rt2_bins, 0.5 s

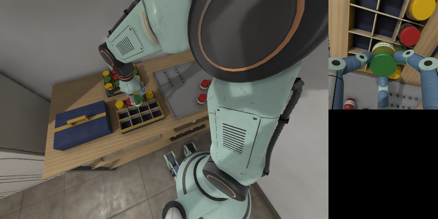R 392 196 966, -1 -1 -100, 96 -27 0, 40, tips 0 -28 146, 24 14 146, -25 14 146. Base. Camera 37 185 1433, 44 -19 -88, -39 -92 0

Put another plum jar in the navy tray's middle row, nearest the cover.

0 126 200 121 128 128 128 210 128 128 128 128 128 128 128 128 128 128 128 128
